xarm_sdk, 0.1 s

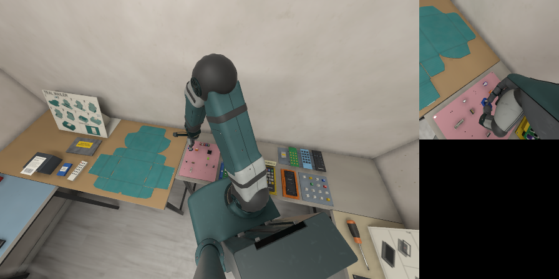R 427 125 944, -44 23 -87, 84 -24 -49, 2, tips 18 33 106, 18 57 108, 6 44 69. Base. Camera 6 150 1684, 51 -18 -84, -32 -95 0
arm.set_servo_cartesian([427.4, 125.0, 944.4, -150.8, -5.1, 70.9])
arm.set_gripper_position(19)
arm.move_thumb(17.6, 33.3, 106.3)
arm.move_index(18.4, 57.3, 107.7)
arm.move_middle(6.5, 43.6, 68.9)
base.move(0.0, 0.0, 0.0)

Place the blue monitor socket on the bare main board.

arm.set_servo_cartesian([418.6, 79.6, 944.0, -146.1, -2.9, 53.5])
arm.set_gripper_position(2)
arm.move_thumb(17.5, 34.3, 105.5)
arm.move_index(18.7, 55.0, 106.6)
arm.move_middle(6.4, 43.6, 68.8)
